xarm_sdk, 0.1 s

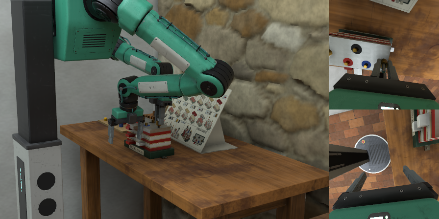R 198 -65 946, -1 19 -98, 100 0 -1, 110. L 401 22 969, -7 0 -100, -1 -100 0, 19. Base. Camera -639 -1700 1457, 51 83 -21, 85 -53 0
right.set_servo_cartesian([197.9, -65.5, 946.3, -179.4, -10.7, 90.1])
right.set_gripper_position(848)
left.set_servo_cartesian([401.1, 22.0, 969.2, 179.8, 3.7, -0.5])
left.set_gripper_position(151)
base.move(0.0, 0.0, 0.0)

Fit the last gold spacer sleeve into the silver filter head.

right.set_servo_cartesian([198.4, -65.6, 946.2, -179.3, -10.7, 90.1])
right.set_gripper_position(850)
left.set_servo_cartesian([404.7, 22.8, 968.2, 179.7, 3.3, -0.3])
left.set_gripper_position(3)
base.move(0.1, 0.2, 0.0)
